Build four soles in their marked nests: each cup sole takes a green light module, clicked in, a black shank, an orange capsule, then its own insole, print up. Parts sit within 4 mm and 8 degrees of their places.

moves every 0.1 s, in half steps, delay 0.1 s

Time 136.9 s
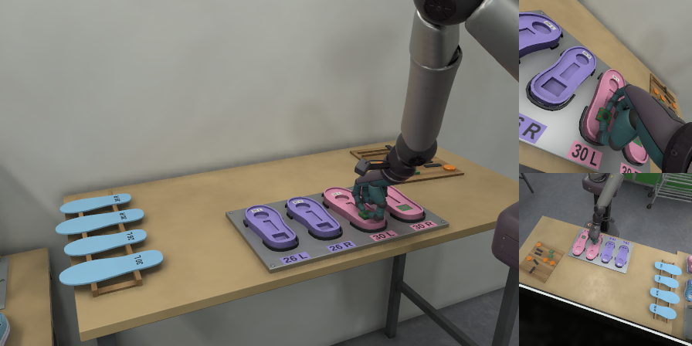C524 R560634494500600500461500592012t517528607i518565608m506545565r490541557l478541552e565509423

hold
hold
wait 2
Rt500502499i500498499
Rt500501500i500499500
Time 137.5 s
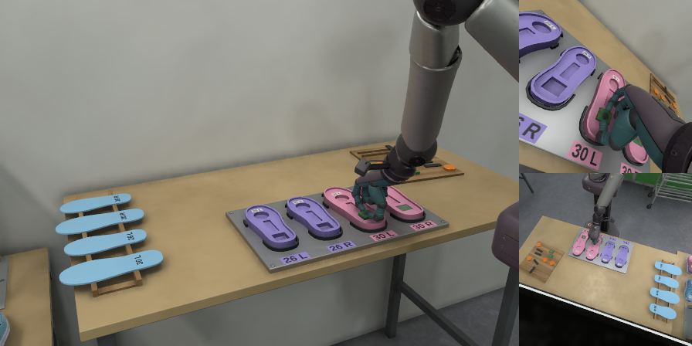C524 R560634494500600500460500592012t517528607i518565608m506545565r490541557l478541552e564509423

Rt500498500i500502500
Rt500496501i500503500
Rt500497500
Ri500502500m500500502r500500502l500499501
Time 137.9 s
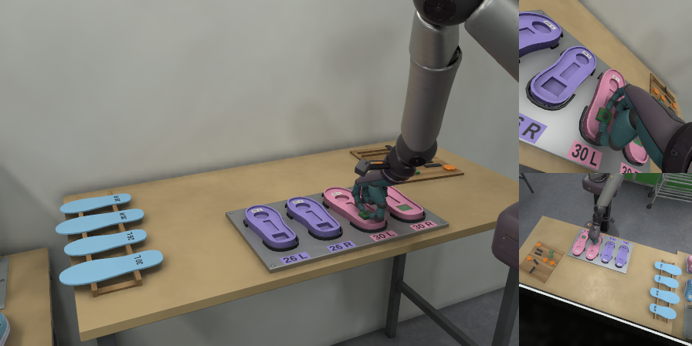C524 R560635494500600500461500592016t517525607i517567608m506545565r490541557l478541552e564509423

R503494499t500500499m500499505r500500503
R503486499m500500506r500499503l501498503
R503482499m500500506r500500502l501498503
Rm500500504r500500502l501498503
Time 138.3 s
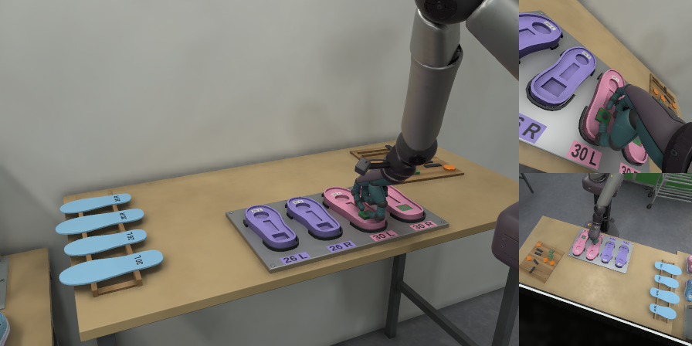C524 R560634494500600500460500592017t517525606i517568608m506544570r490541561l478539555e565509423

R504492497m500499503r500500502l500500502
R504496497r500500502l500500502
Rm500500501r500500502
Rr500500502l501500502
Rt500511500i500495500r500500503
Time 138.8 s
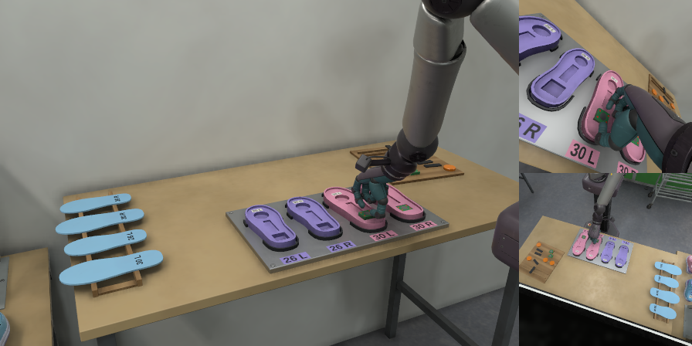C524 R560632494500600501460500592016t517525606i517568608m506543574r490541564l478538558e566507422

hold
Rt500508500i500495500
Rt500498500i501495500
Rt500497500i501495500
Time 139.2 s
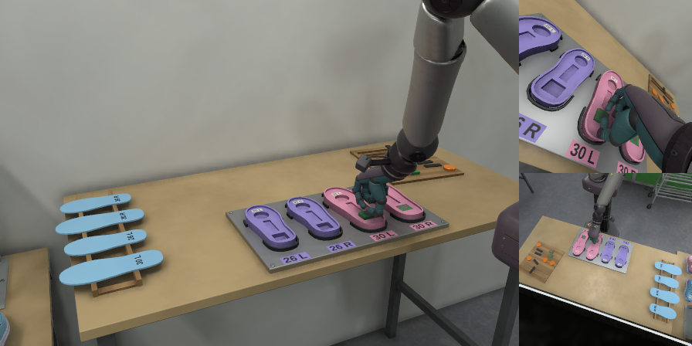C524 R560632494500600500460500592004t517535606i518564608m506543574r490541566l479539559e566507422

Rt500499500
Rt500503500
Rt500502499i500497499m500500499r500500499
Rt500502500i500499500m499500500r500499500
